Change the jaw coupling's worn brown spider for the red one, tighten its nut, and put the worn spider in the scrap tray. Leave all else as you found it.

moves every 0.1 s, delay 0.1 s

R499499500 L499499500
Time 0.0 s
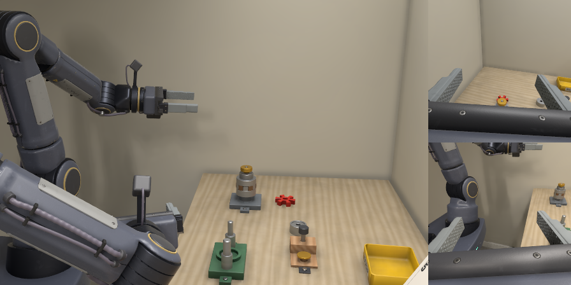C517 R465589446478512597597498523110e416536378 L487568570599507512512505401110e397520506

B503496500
B510486500
R500500499 B520472501
B527462501
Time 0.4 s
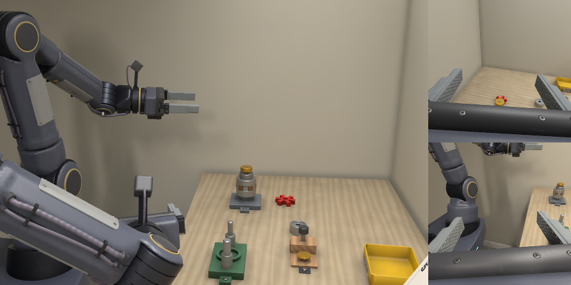C517 R467589443478512597597498523110e417536375 L489568567599507512512505401110e399520504

B530458501
L500500499 B527462501
B522469501
B513482500
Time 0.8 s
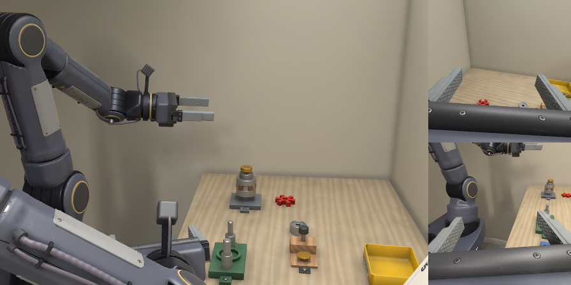C517 R477589423477512597597498523110e426536357 L498568547599507513512506401110e407520485

hold
hold
hold
hold
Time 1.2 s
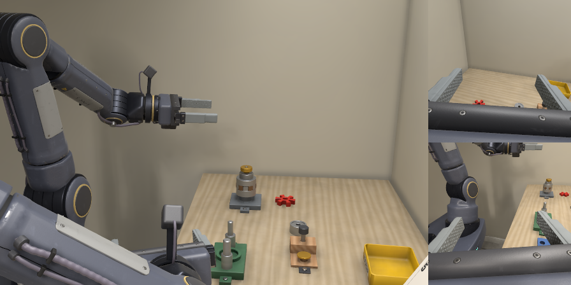C517 R477589421477512597597498523110e428536352 L499568545599507513512505401110e410520480

hold
hold
hold
L500501502507501503460
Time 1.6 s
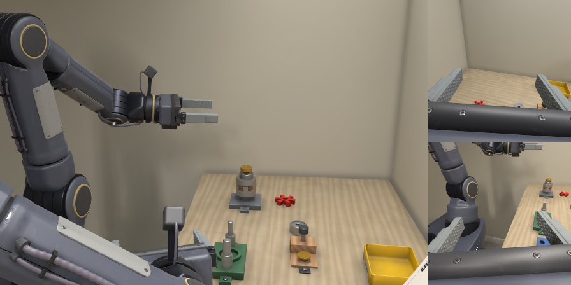C517 R478589420477512597597498523110e429536352 L499568545599507513512506401110e410520480

L502503503515502506460
L504506505526503511460
L505508507535505514500e509500498
L505509508541508516500e511499500
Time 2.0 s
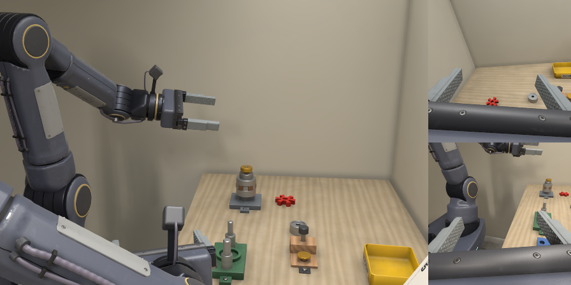C517 R478589420477512597597498523110e429536352 L501570546598516512506535407108e411520480

L506510508542510517460e510499502
L506510508542513518462e508499504
L506510508541515518500e507499505
L506510508541517518500e507499507
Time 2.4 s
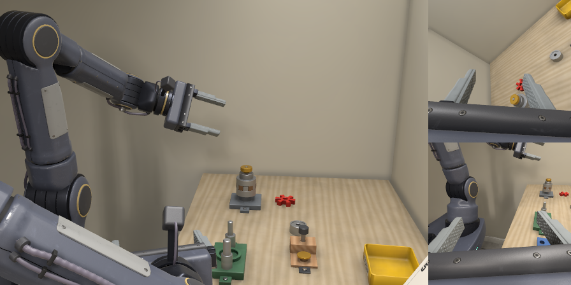C517 R478589420477512597597498523110e429536352 L504574549594533511477581447070e415520481

L505509508540518517500e506499508
L505509508538520516500e505499510
L505509508537522517500e505499512
L505509508536524517500e505498514
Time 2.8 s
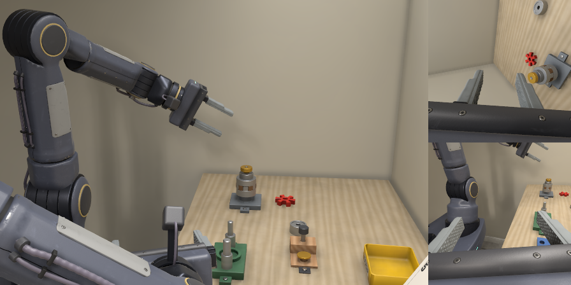C517 R478589420477512597597498523110e429536352 L507579553586550510449585510048e418519485

L505509508535525516500e505498515
L505509508534528516500e505499517
L505509507533529516500
L505509508532531516500
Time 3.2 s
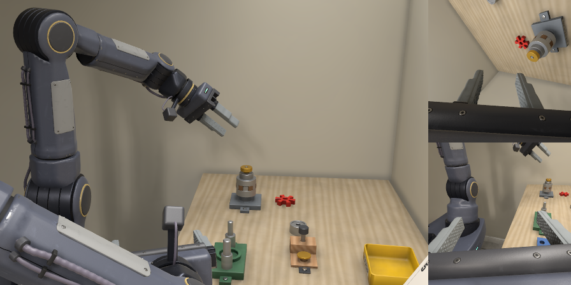C517 R478589420477512597597498523110e429536352 L510583556575566509448550569048e420519492

L505509508530532516500
L505509508528534516500
L504509507527535516500e504503527
L504509507526537515500e504504530
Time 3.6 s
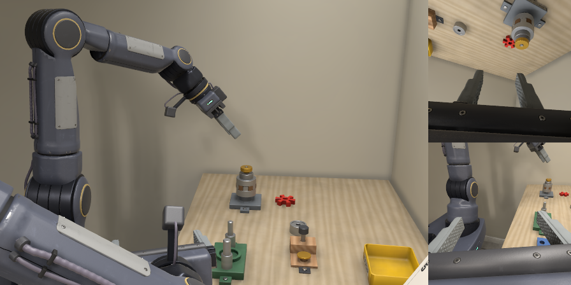C517 R478589420477512597597498523110e429536352 L513587559561579507485503599048e421519503

L504508507524538515500
L504508508522538515500
L504508508520539514500
L504507508518541514500
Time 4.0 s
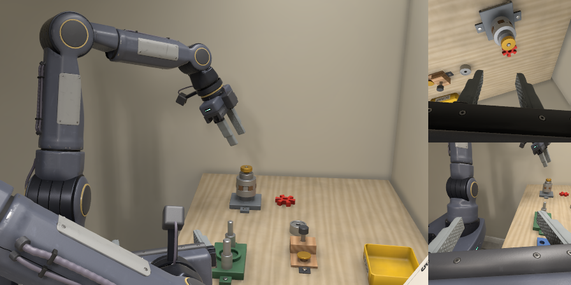C517 R478589420477512597597498523110e429536352 L515591563546589505543472586048e422522518

L504508508517542515500
L504508508515542514500
L504508508513544514500e517527541
L504507507510544513500
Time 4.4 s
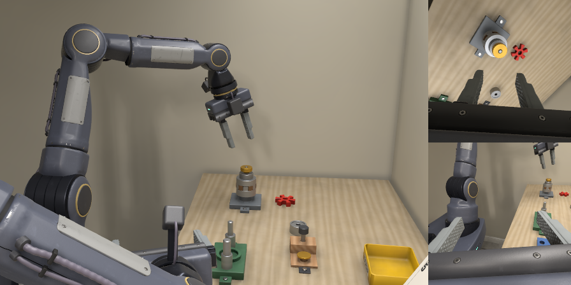C517 R478589420477512597597498523110e429536352 L517595566529596503590472535048e425530537

L504507508508544513500
L504508507506545513500
L503511507504544512500
L503517506503539511500
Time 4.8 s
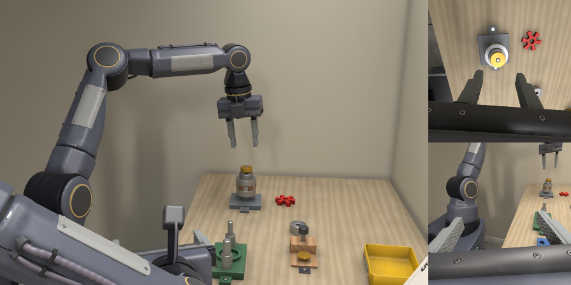C517 R478589421477512597597498523110e429536352 L519598569510599500594490468048e435542550

L502522504501531508500
L501520502500518505500
L499515501500507501500e503509507
L499508500
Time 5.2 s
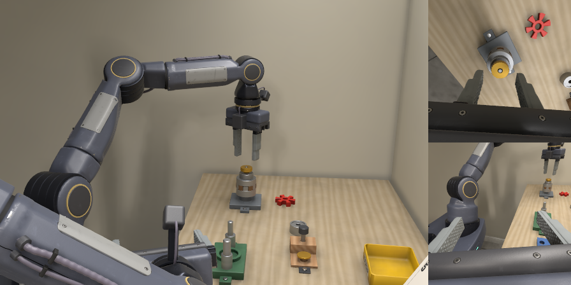C517 R478589421477512597597498523110e429536352 L521607571499600500576500435048e444551555

hold
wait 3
L498498499
L498498498
hold
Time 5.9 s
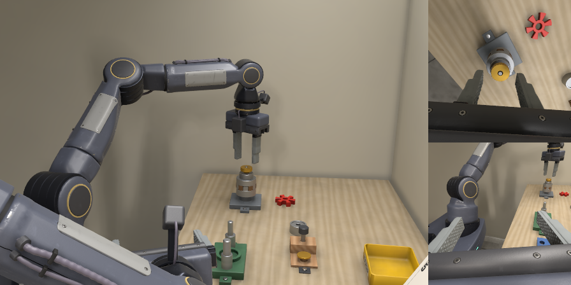C517 R478589421477512597597498523110e429536352 L520608571500600500575500434048e443552556

hold
hold
L499504500
L499509500
L499512500
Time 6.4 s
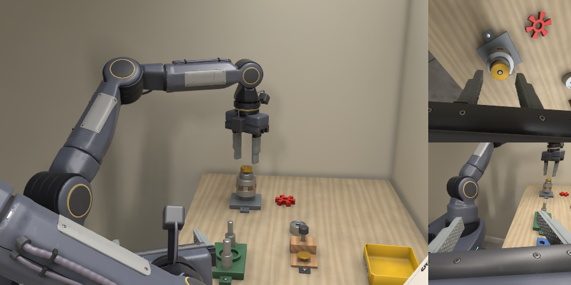C517 R478589421477512597597498523110e429536352 L520609571500600500575500434048e443552556

L499512499
L499510499
L499507500
hold
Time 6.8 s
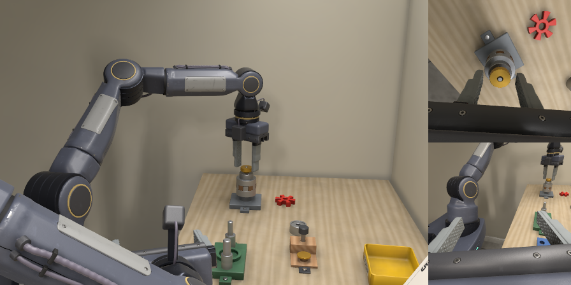C517 R478589421477512597597498523110e429536352 L520614571500600500575500434048e443553558

L499500499
L499499499500500500460
L499498499500500500460
L499498499500500500460
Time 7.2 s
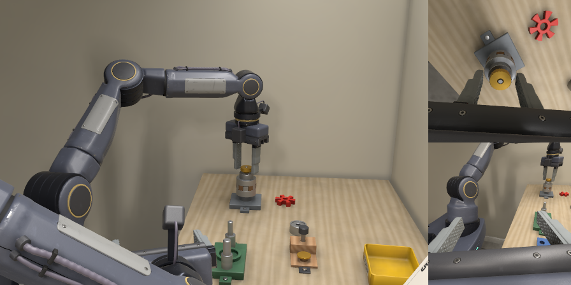C517 R478589421477512597597498523110e429536352 L520615571500600500575500434048e443553558

hold
L499499500501500500467
hold
hold
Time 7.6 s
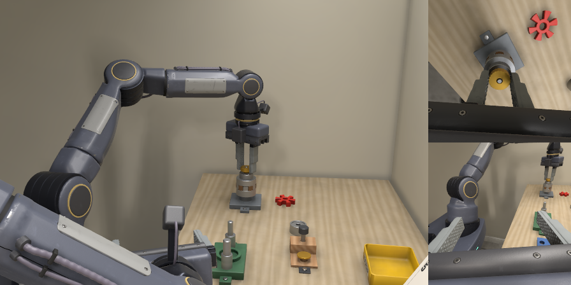C517 R478589420477512597597498523110e429536352 L521615571500600500575500434031e443553558

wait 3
L499499500500493500500
L499499500500485500500
L498499500500475500500
L498499500500466500500
